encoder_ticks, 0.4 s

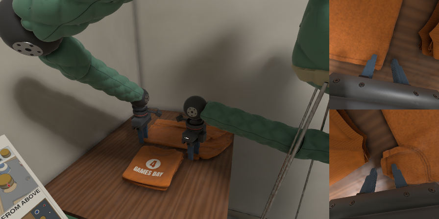R joints -9 -6 -29 109 -12 -101 13, 474 47 26, 4 -3 -100, 21 -98 3, 36. L joints 71 30 -115 88 72 -54 -84, 729 118 22, 1 -3 -100, -48 87 -3, 36. Torso joints 943. Base. Camera 26 562 501, 71 -59 -38, -65 -76 -4
1941,1979,1722,3287,1906,894,2195,36,2859,2389,740,3044,2866,1432,1090,36,943,0,0,2048

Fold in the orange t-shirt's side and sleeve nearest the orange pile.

1940,1979,1723,3282,1907,900,2196,36,2856,2387,740,3039,2864,1434,1089,36,943,0,0,2048
